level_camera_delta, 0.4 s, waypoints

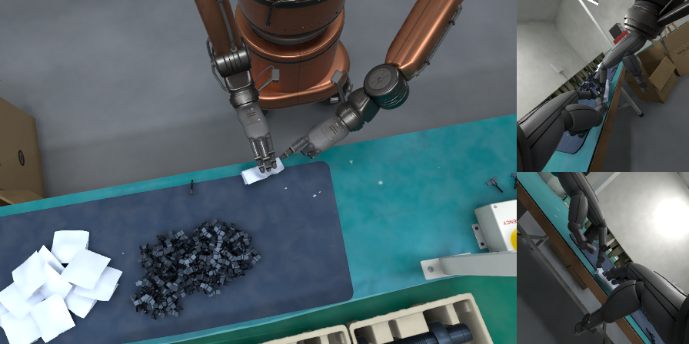R -27 710 263, 13 90 -41, 27 -43 -86, 81, tips 13 -11 103, 18 88 105, 4 90 105, -10 91 102. L 56 706 266, -41 91 -7, 67 35 65, 0, tips 28 -65 79, 24 -92 102, 4 -34 54, -8 -31 49. Camera 707, -6 96 29, 100 6 0

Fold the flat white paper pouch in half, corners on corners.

R499501500500500500500t500500500i500502499m499498500 L486502496t500500500i500501500m500500500r500500500
